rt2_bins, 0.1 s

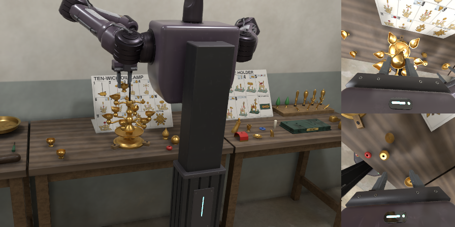R 369 -153 920, 0 1 -100, 79 -61 0, 62. L 460 147 1060, 0 0 -100, 11 -99 0, 38. Base. Camera -1130 516 1536, 87 -34 -35, -34 -94 6

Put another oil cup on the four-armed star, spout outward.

0 128 128 128 128 128 128 112 129 122 124 128 128 131 185 128 128 128
